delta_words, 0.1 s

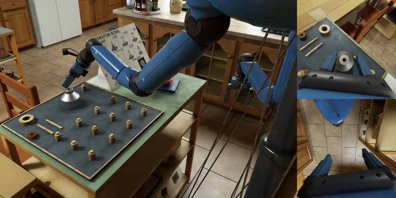R 486 700 1135, 0 100 -2, -93 1 37, 94. L -371 558 1047, -64 77 -1, -2 0 100, 56. Base. Camera 1579, 1 53 85, 100 -2 0

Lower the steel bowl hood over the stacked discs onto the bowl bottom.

R right 0 L down 5 B500500500
